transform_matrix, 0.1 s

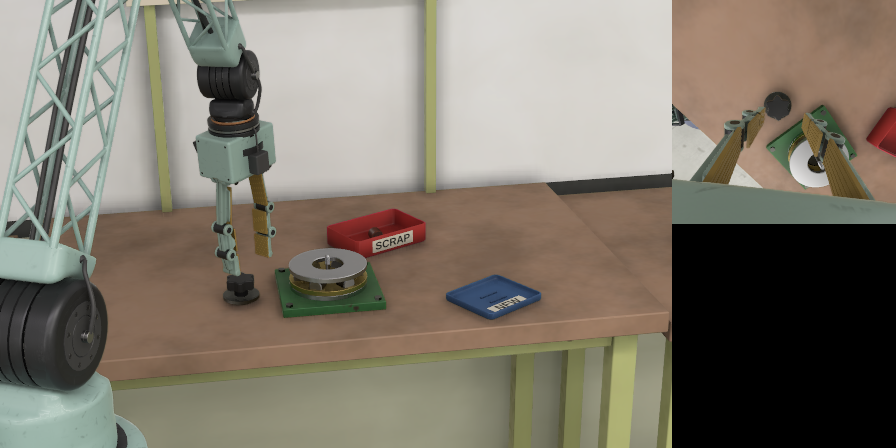R 672 133 93, 7 0 -100, 99 -12 7, 75. Base. Camera -859 -988 871, 80 48 -36, 51 -86 -3
matrix: 0.118 0.991 0.069 0.672 0.993 -0.118 0.004 0.133 0.012 0.068 -0.998 0.093; gripper: 0.075
base: 0.000 0.000 0.000

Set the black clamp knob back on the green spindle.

matrix: 0.005 1.000 0.007 0.663 1.000 -0.005 0.001 0.146 0.002 0.007 -1.000 0.090
